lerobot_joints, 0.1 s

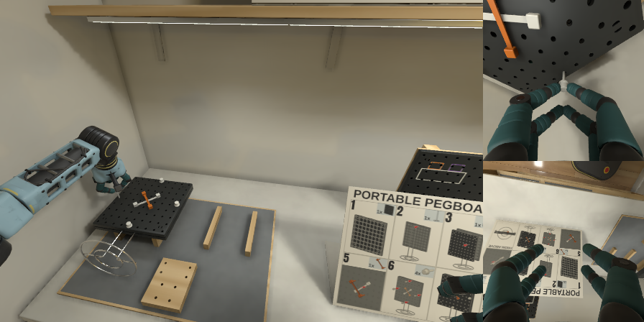R joints 137 74 -114 138 -80 81 134, 382 -212 1155, 32 11 -94, -32 95 0, 55, tips 19 -36 131, 19 35 131, -19 36 131, -19 -36 131. L joints 46 69 -39 71 52 -78 -34, 521 623 1003, 23 38 -90, -86 51 0, 7, tips 19 12 130, 19 -11 130, -19 -6 128, -19 6 128. Torso joints 768. Base. Head 21 34. Camera 135 33 1486, 77 30 -57, 36 -93 0
{"right_j1.pos": 137.0, "right_j2.pos": 74.1, "right_j3.pos": -113.7, "right_j4.pos": 138.0, "right_j5.pos": -79.6, "right_j6.pos": 81.3, "right_j7.pos": 134.2, "right_grip.pos": 49, "right_thumb_x.pos": 18.6, "right_thumb_y.pos": -36.0, "right_thumb_z.pos": 131.1, "right_index_x.pos": 18.6, "right_index_y.pos": 35.4, "right_index_z.pos": 131.1, "right_middle_x.pos": -18.6, "right_middle_y.pos": 35.6, "right_middle_z.pos": 130.8, "right_ring_x.pos": -18.6, "right_ring_y.pos": -35.5, "right_ring_z.pos": 130.6, "left_j1.pos": 45.9, "left_j2.pos": 69.0, "left_j3.pos": -39.2, "left_j4.pos": 71.2, "left_j5.pos": 51.8, "left_j6.pos": -78.0, "left_j7.pos": -34.0, "left_grip.pos": 6, "left_thumb_x.pos": 18.9, "left_thumb_y.pos": 11.7, "left_thumb_z.pos": 130.0, "left_index_x.pos": 18.6, "left_index_y.pos": -11.1, "left_index_z.pos": 130.3, "left_middle_x.pos": -18.6, "left_middle_y.pos": -5.7, "left_middle_z.pos": 128.0, "left_ring_x.pos": -18.6, "left_ring_y.pos": 5.6, "left_ring_z.pos": 127.9, "t1.pos": 767.6, "forward.pos": 0.0, "left.pos": 0.0, "turn_left.pos": 0.0, "pan.pos": 21.2, "tilt.pos": 34.3}

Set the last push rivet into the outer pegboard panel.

{"right_j1.pos": 137.0, "right_j2.pos": 74.1, "right_j3.pos": -113.7, "right_j4.pos": 138.0, "right_j5.pos": -79.6, "right_j6.pos": 81.3, "right_j7.pos": 134.2, "right_grip.pos": 50, "right_thumb_x.pos": 18.6, "right_thumb_y.pos": -36.2, "right_thumb_z.pos": 131.1, "right_index_x.pos": 18.6, "right_index_y.pos": 35.7, "right_index_z.pos": 131.1, "right_middle_x.pos": -18.6, "right_middle_y.pos": 35.4, "right_middle_z.pos": 130.7, "right_ring_x.pos": -18.6, "right_ring_y.pos": -35.2, "right_ring_z.pos": 130.7, "left_j1.pos": 45.5, "left_j2.pos": 69.1, "left_j3.pos": -39.3, "left_j4.pos": 71.3, "left_j5.pos": 51.9, "left_j6.pos": -77.5, "left_j7.pos": -33.8, "left_grip.pos": 0, "left_thumb_x.pos": 18.9, "left_thumb_y.pos": 1.8, "left_thumb_z.pos": 125.7, "left_index_x.pos": 18.6, "left_index_y.pos": 5.9, "left_index_z.pos": 122.6, "left_middle_x.pos": -18.6, "left_middle_y.pos": 5.3, "left_middle_z.pos": 122.6, "left_ring_x.pos": -18.6, "left_ring_y.pos": -4.4, "left_ring_z.pos": 123.1, "t1.pos": 767.6, "forward.pos": 0.0, "left.pos": 0.1, "turn_left.pos": 0.0, "pan.pos": 21.1, "tilt.pos": 34.4}
